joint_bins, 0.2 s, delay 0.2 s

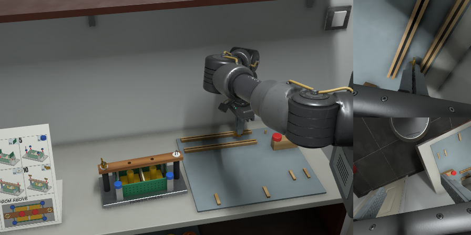R joints 155 6 -125 119 -34 45 -154, 382 -62 450, 0 0 -100, 0 100 0, 110. L joints 76 30 -94 60 -74 -5 53, 606 330 51, 0 0 -100, 92 39 0, 3. Torso joints 847. Base. Camera -712 527 1066, 81 2 -59, 1 -100 -1

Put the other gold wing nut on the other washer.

128 128 128 128 128 128 128 255 138 154 117 165 131 130 139 1 128 128 128 128
